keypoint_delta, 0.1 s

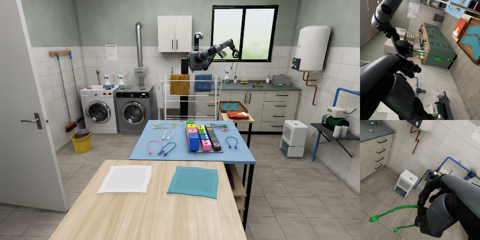R 704 170 2780, -4 99 14, 100 4 4, 0, tips 18 46 107, 25 60 107, 6 45 63, -14 43 56. L 616 172 3105, 63 75 -19, -2 26 97, 96, tips 17 13 122, 29 -106 123, 6 -107 125, -18 -107 121. Base. Camera 736, 0 34 94, 100 0 0

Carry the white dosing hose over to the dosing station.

R501500500495500500504500500t502513491i499489494m500500500r500499500 L501500500499499496499502504t500500500i500500500m500500500r500501500 B516500500
